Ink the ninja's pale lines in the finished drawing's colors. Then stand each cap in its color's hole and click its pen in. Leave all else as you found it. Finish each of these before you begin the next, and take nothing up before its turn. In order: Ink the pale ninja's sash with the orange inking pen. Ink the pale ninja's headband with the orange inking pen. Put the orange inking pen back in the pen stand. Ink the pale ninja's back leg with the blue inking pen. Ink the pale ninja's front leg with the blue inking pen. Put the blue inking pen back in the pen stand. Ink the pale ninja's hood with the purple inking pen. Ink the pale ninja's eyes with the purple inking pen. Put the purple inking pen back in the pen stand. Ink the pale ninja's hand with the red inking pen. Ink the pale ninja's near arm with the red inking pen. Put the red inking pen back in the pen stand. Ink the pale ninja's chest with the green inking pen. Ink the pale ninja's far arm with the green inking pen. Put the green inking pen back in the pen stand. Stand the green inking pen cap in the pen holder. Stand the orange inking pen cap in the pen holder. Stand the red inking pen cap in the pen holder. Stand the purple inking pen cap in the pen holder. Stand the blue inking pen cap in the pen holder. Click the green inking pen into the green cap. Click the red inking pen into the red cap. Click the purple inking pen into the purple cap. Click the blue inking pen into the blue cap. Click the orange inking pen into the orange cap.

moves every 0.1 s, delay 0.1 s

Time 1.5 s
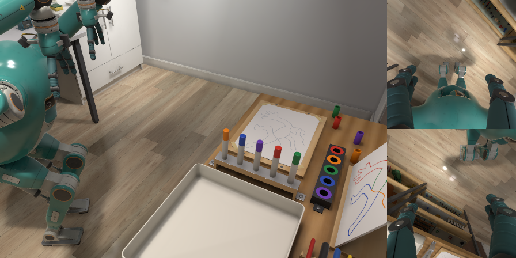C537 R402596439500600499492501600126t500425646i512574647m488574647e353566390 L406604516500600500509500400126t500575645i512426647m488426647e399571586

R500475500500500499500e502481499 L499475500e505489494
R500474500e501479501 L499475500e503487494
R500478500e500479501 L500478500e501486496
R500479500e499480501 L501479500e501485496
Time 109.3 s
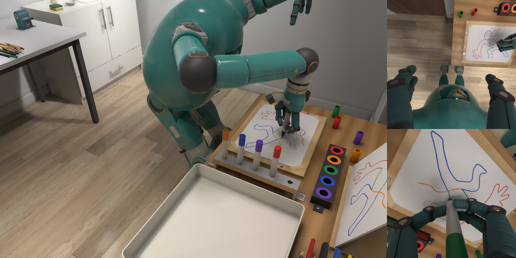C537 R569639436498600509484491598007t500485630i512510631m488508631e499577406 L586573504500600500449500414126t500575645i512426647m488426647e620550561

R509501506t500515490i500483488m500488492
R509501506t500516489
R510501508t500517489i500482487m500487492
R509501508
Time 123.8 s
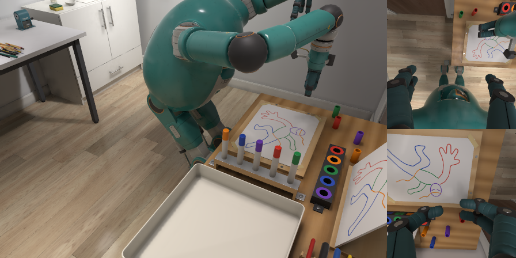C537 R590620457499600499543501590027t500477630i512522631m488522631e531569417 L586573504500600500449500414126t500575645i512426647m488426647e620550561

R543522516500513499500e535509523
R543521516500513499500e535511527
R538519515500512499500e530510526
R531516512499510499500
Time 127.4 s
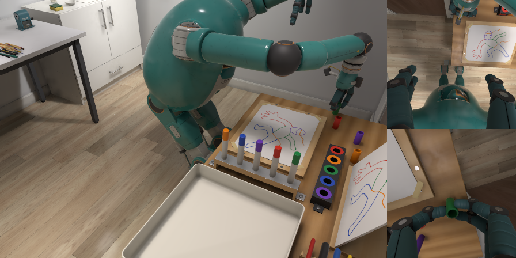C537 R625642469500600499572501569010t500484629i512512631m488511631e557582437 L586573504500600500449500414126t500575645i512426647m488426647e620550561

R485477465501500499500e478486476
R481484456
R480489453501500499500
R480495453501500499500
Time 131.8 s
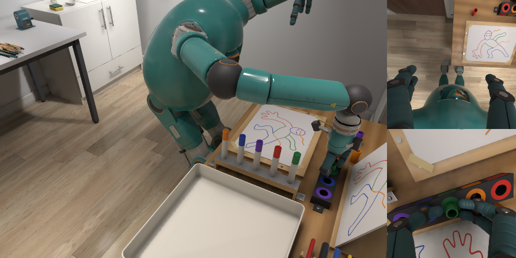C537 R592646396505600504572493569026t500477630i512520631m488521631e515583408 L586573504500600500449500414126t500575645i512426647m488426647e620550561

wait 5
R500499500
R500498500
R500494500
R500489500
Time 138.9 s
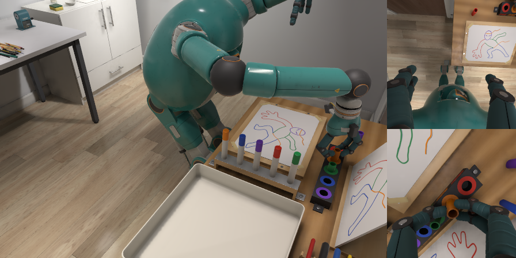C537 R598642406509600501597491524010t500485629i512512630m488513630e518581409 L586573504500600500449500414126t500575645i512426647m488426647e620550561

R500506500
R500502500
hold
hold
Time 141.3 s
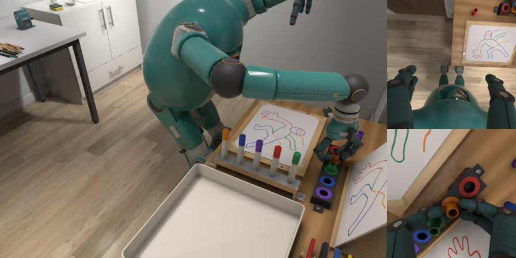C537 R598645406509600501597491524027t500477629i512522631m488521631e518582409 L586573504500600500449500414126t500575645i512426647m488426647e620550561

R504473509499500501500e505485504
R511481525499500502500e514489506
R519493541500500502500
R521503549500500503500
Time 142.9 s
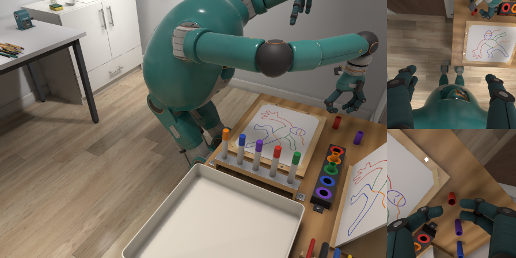C537 R619637453500600499597500524027t500477629i512522631m488521631e548578428 L586573504500600500449500414126t500575645i512426647m488426647e620550561

hold
hold
R500505500
R500511500
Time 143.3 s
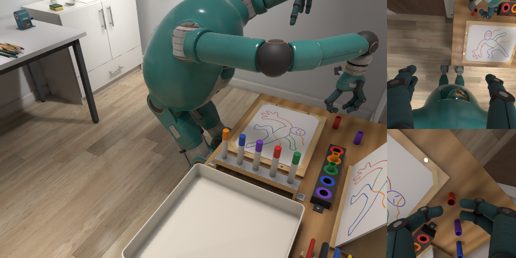C537 R619637453500600499597500524027t500477629i512522631m488521631e549578428 L586573504500600500449500414126t500575645i512426647m488426647e620550561

R500517501
R501520501t500506500i500495500m500496500
R501518500t500507500m500495500
R500513500i500495500m500495500
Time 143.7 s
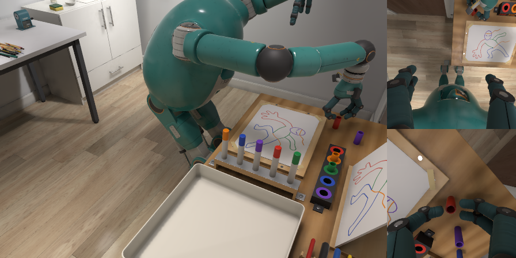C537 R619643453500600499597500524026t500478629i512521631m488521631e549582428 L586573504500600500449500414126t500575645i512426647m488426647e620550561

R500507500i500495500m500495500
Rt500502500i500495500m500495500
Ri500495500m500495500
Rt500498500i500495500m500499500
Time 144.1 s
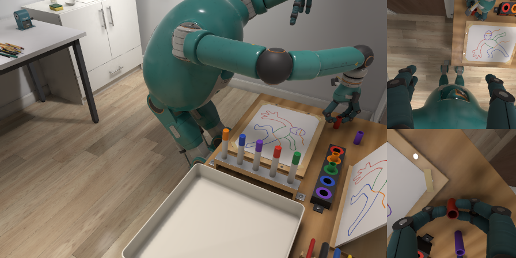C537 R619647453500600499597500524013t500484629i512514631m488515631e549584428 L586573504500600500449500414126t500575645i512426647m488426647e620550561

Ri500495500m500501500
Ri500494500
Rt500502499i500499499m500498499
Rt500505498i500499498m500496498
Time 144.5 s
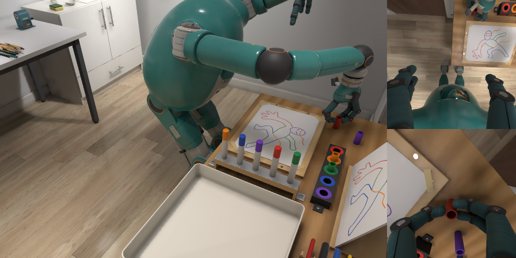C537 R619647453500600499597500524013t500482629i512509631m488515631e549584428 L586573504500600500449500414126t500575645i512426647m488426647e620550561

Rt500504499i500501499m500496499
Ri500500499
R500499500i500499499m500496498
R500495500
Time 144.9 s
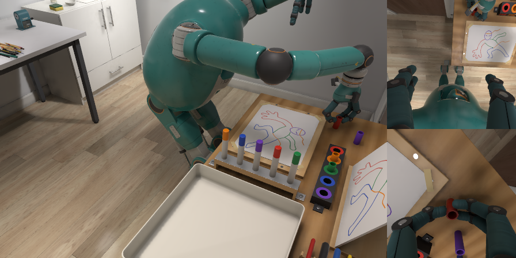C537 R619647453500600499597500524010t500484629i512509630m488514631e549584428 L586573504500600500449500414126t500575645i512426647m488426647e620550561

R500490500t500503499i500498500m500495498e500491501
R500481500i500498500
R499474497
R493476484500500499500t500504498m500494497
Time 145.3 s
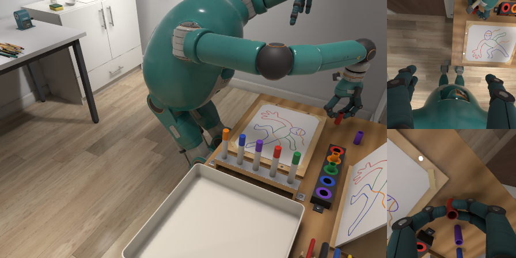C537 R619640453500600499597500524010t500484629i512509630m488514631e549580428 L586573504500600500449500414126t500575645i512426647m488426647e620550561

R488483469501500498500
R484490459501500497500
R483495455501500497500e470497478
R482498454501500497500e470497480
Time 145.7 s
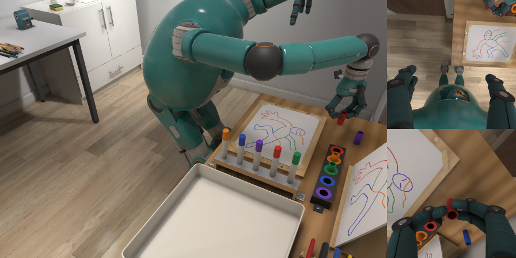C537 R614634442503600500597497524010t500484629i512508630m488514631e541577421 L586573504500600500449500414126t500575645i512426647m488426647e620550561

R483498456501500497500
R485498461500500497500
R488498468500500498500
R491501478
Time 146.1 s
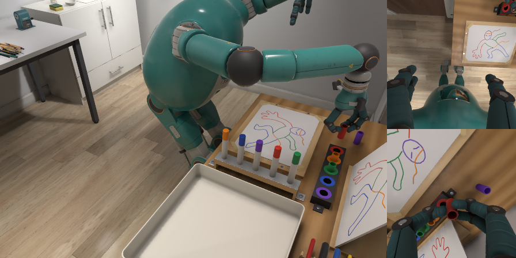C537 R606633421508600501597492524010t500484629i512508630m488514631e528577414 L586573504500600500449500414126t500575645i512426647m488426647e620550561

R495503487500500499500
R498504494
R500504498
R500503500
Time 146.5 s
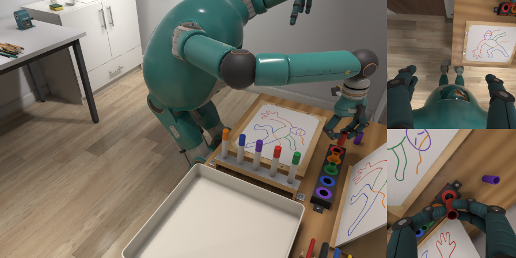C537 R604634416510600502597490524010t500484629i512508630m488514631e524578412 L586573504500600500449500414126t500575645i512426647m488426647e620550561

R500502500
hold
hold
hold
R500505501499500501500i500499500m500493496
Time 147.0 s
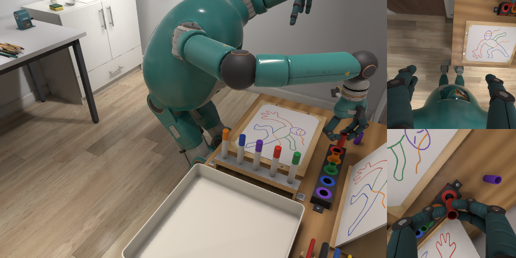C537 R604635416509600502597491524010t500484629i512508630m488514631e524578412 L586573504500600500449500414126t500575645i512426647m488426647e620550561

R499510502498500501500
R499513502498500501500
R499513501498500501500
R500513501
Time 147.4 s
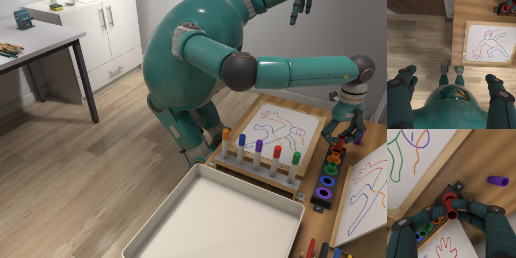C537 R604638416508600499597492524010t500484629i512508630m488514631e525579412 L586573504500600500449500414126t500575645i512426647m488426647e620550561

R500513500e501502500
R500512500
R500510500
R500506500
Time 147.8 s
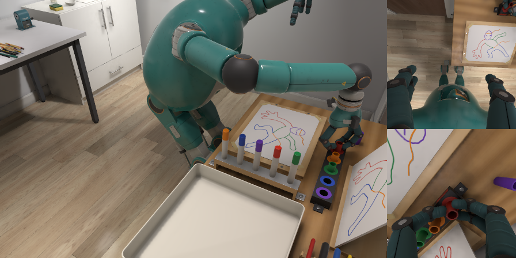C537 R604645417508600498597493524010t500484629i512508630m488514631e525581412 L586573504500600500449500414126t500575645i512426647m488426647e620550561

hold
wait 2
Rt500502499i500499500m500496498
Rt500499500i500499500m500499500
Rt500498500i500502500m500502500
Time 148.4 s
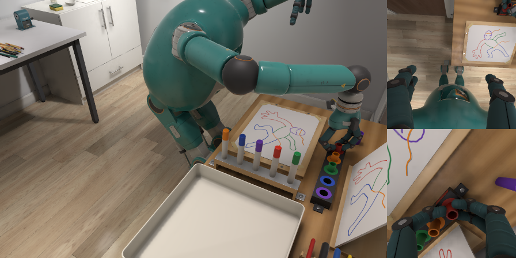C537 R604646417508600498597493524010t500484629i512508630m488514631e525582412 L586573504500600500449500414126t500575645i512426647m488426647e620550561

Rt500497500i500503500m500503500
Rt500496500i500505500m500505500
Rt500493500i500512500m500508500
Rt500496500m500506499
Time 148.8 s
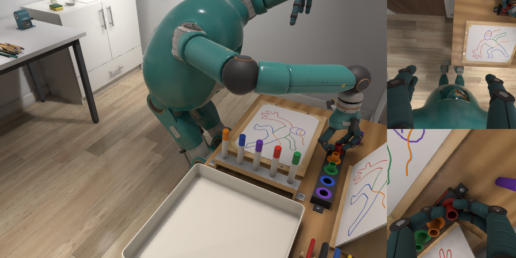C537 R604646417508600498597493524015t500481629i512511631m488516631e525582412 L586573504500600500449500414126t500575645i512426647m488426647e620550561

Rm500503499
hold
hold
hold
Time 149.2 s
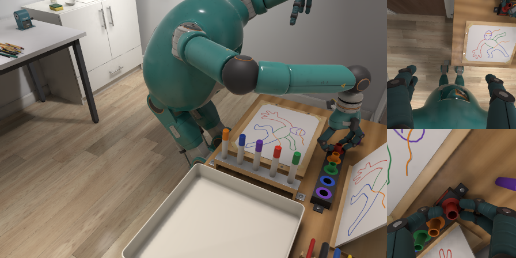C537 R604646417508600498597493524027t500477629i512521631m488522631e525582412 L586573504500600500449500414126t500575645i512426647m488426647e620550561

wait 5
R500497500
R500493500
R500486500
R501478500
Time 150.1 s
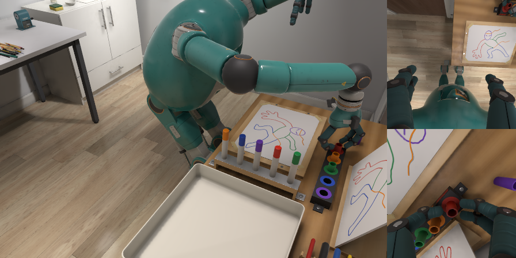C537 R604643417508600498597493524027t500477629i512521631m488522631e525581412 L586573504500600500449500414126t500575645i512426647m488426647e620550561

R508477505500497501500
R520485514500491502500
R531495521500487503500
R536501523500485504500
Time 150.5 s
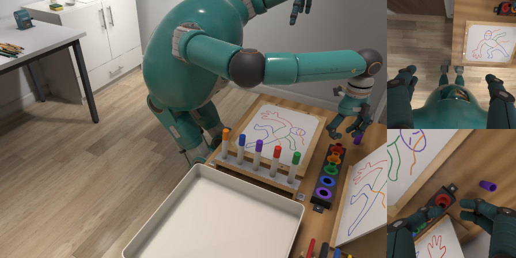C537 R610636420506600499594495533027t500477629i512521631m488522631e530579414 L586573504500600500449500414126t500575645i512426647m488426647e620550561

R534502522499486503500e541500529
R529502519499488502500
R522501514500491501500
R514502510500494501500
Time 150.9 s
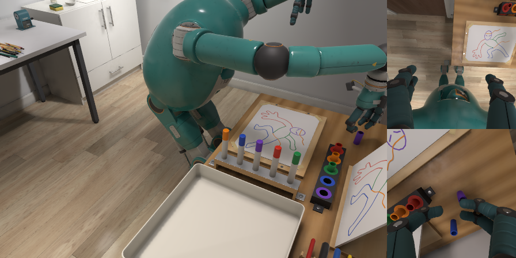C537 R624636429501600500586499551027t500477629i512521631m488522631e547579426 L586573504500600500449500414126t500575645i512426647m488426647e620550561

R509500506500496501500
R506500503
R504500501500499500500
R502500501
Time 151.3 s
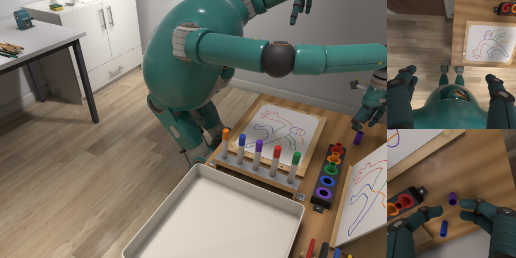C537 R627636432500600500584500555027t500477629i512521631m488522631e553581432 L586573504500600500449500414126t500575645i512426647m488426647e620550561

hold
hold
R500500500
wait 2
R500505500500499500500
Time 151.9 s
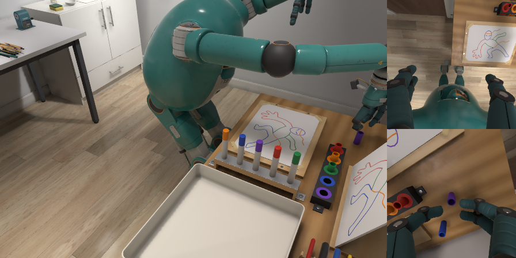C537 R628636432500600500583500555027t500477629i512521631m488522631e553581432 L586573504500600500449500414126t500575645i512426647m488426647e620550561

R500511500
R500517500
R500520500t500505500i500496500m500496500
R500518500t500506500i500495500m500495500
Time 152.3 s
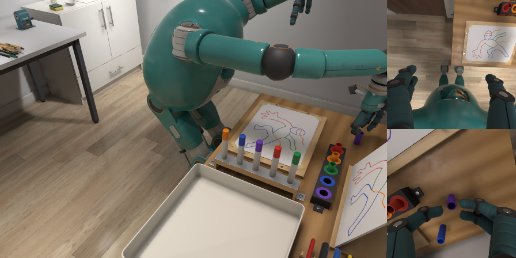C537 R628642432500600500583501556027t500477629i512521631m488521631e553583432 L586573504500600500449500414126t500575645i512426647m488426647e620550561

R500513501i500495500m500495500
R500507501t500503500i500495500m500495500
Rt500502500i500495500m500495500
Rt500502500i500495500m500495500
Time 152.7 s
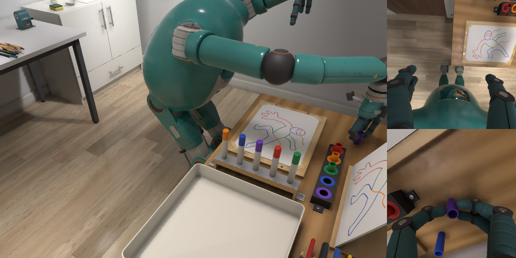C537 R628647432500600500583500556016t500483629i512516631m488516631e553586432 L586573504500600500449500414126t500575645i512426647m488426647e620550561

Rt500503500i500495500m500495500
Rt500499500i500498500m500498500
Rt500501499i500499499m500499499
Rt500503497i500498498m500498498
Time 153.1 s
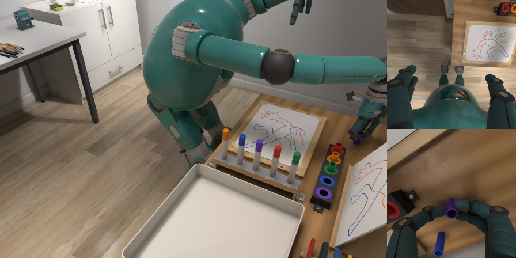C537 R628647432500600500583500556012t500483630i512512631m488513631e553586432 L586573504500600500449500414126t500575645i512426647m488426647e620550561

Rt500505497i500497498m500497498
hold
Rt500505498i500496498m500496498
R500499500
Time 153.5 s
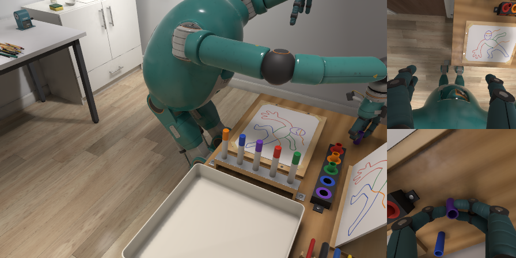C537 R628647432500600500583500556011t500484628i512512630m488512630e553586432 L586573504500600500449500414126t500575645i512426647m488426647e620550561

R500495500
R500489500m500495498
R500479499
R498472498500499500500
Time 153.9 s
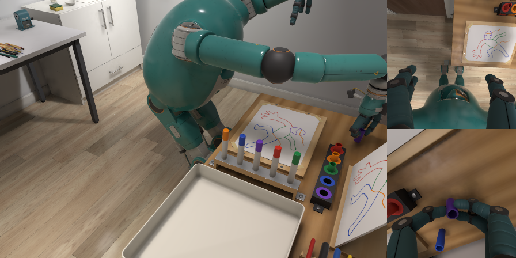C537 R628644432500600500583500556011t500485629i512512630m488512630e553585432 L586573504500600500449500414126t500575645i512426647m488426647e620550561

R490475489500494499500
R482481478500489499500e482486482
R476488470501485500500
R473492467502483499500
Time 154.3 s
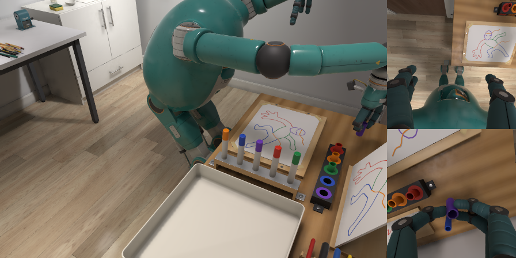C537 R624634427501600500577500563010t500484629i512512630m488512631e549579427 L586573504500600500449500414126t500575645i512426647m488426647e620550561

R472494467502483499500
R472494466501482499500
R472494467501482499500
R472496466501482500500
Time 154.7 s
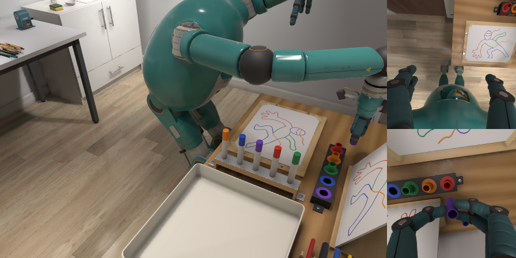C537 R610630411502600502555497583010t500484629i512512630m488512631e536578418 L586573504500600500449500414126t500575645i512426647m488426647e620550561

R472498466502482500500e478498488
R472501466502483500500e478497490
R472502466501483500500
R473503466501482500500
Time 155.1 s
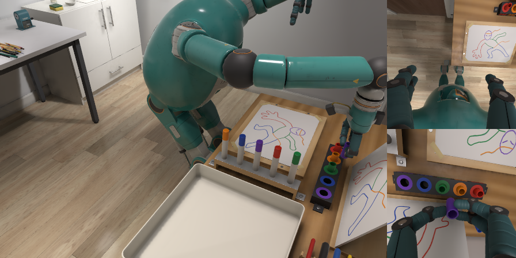C537 R597630396501600506531494595010t500484629i512512630m488512631e525578412 L586573504500600500449500414126t500575645i512426647m488426647e620550561

R472506466502482500500
R473504467502483499500
R475504470501484500500
R479503475501486500500
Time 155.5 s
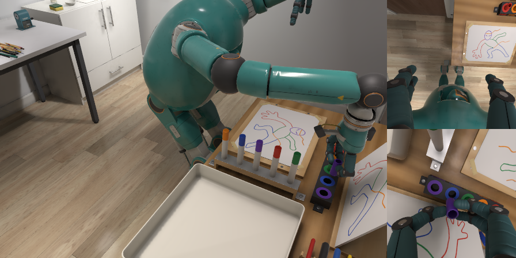C537 R585632382500600509506491599010t500484629i512512630m488512631e518579409 L586573504500600500449500414126t500575645i512426647m488426647e620549561

R487504483501491500500
R493504490500495500500
R497505496
R499505499
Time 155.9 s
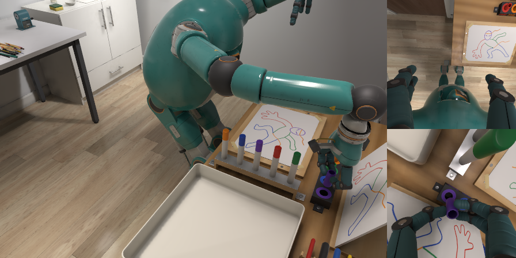C537 R580633376499599510493490599010t500484629i512512630m488512631e516581409 L586573504500600500449500414126t500575645i512426647m488426647e620549561

hold
R500502500
hold
hold
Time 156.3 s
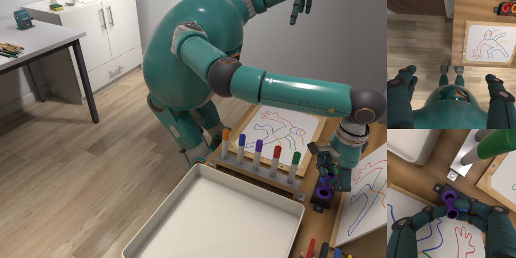C537 R579635375499600510493490599010t500484629i512512630m488512631e516581408 L586573504500600500449500414126t500575645i512426647m488426647e620549561

hold
R500505500499500499500
R500510501t500504499i500496499m500494497
R499512500499500499500
R499513499
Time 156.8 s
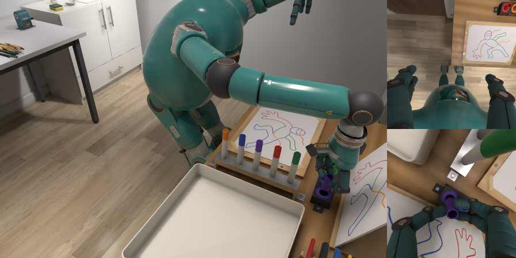C537 R579637375500600509493491599010t500484629i512512630m488512631e515582408 L586573504500600500449500414126t500575645i512426647m488426647e620549561

R499513499500500499500
R500514500e499502499
R500513500
R500510501
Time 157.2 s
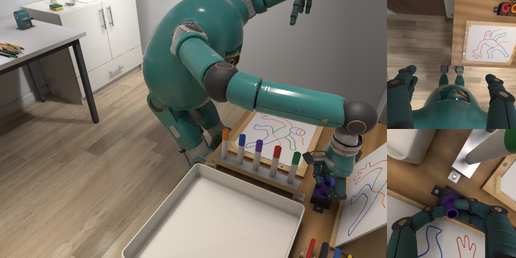C537 R579642375501600508493492599010t500484629i512511631m488512631e514584407 L586573504500600500449500414126t500575645i512426647m488426647e620550561

R501505501
R500502500
hold
hold
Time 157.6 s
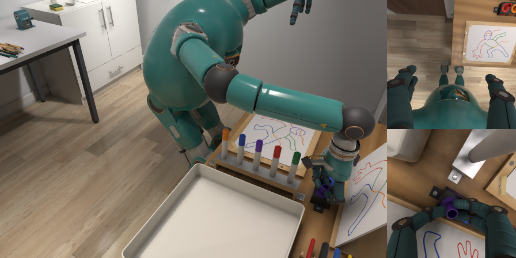C537 R579646375501600508493492599010t500484629i512511631m488512631e514585407 L586573504500600500449500414126t500575645i512426647m488426647e620550561

Rt500502499i500498499m500497498
Rt500500501i500499500m500499500
Rt500498500i500502500m500502500
Rt500497500i500503500m500503500
Rt500496500i500505500m500505500
Rt500493500i500510500m500509500
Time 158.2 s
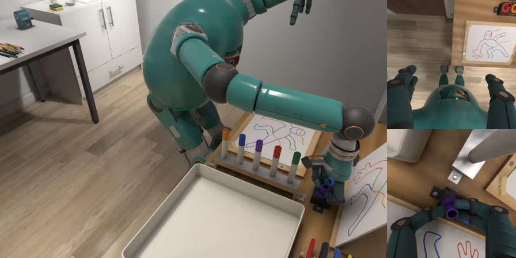C537 R579646375501600508493492599014t500482630i512513631m488513631e514585407 L586573504500600500449500414126t500575645i512426647m488426647e620550561

Rt500496500i500508500m500507500
hold
hold
hold
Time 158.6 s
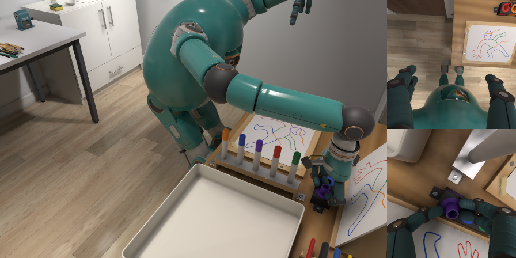C537 R579646375501600508493492599026t500477630i512520631m488520631e514585407 L586573504500600500449500414126t500575645i512426647m488426647e620550561

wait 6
R500497500
R500491500
R501483501
R503473503
